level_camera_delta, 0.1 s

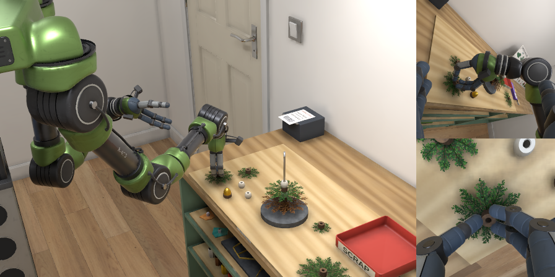R -25 963 1555, 1 100 -1, -10 -1 -99, 8, tips 0 -12 145, 12 13 146, -12 13 146. L -185 783 1624, 96 22 -15, 8 -77 -63, 126, tips 0 75 145, 12 -74 147, -12 -74 147. Base. Camera 1005, -3 48 88, 100 6 0

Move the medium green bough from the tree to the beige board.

R500509500501500500501t500499500i500501500m500501500 L500500500 B500500500
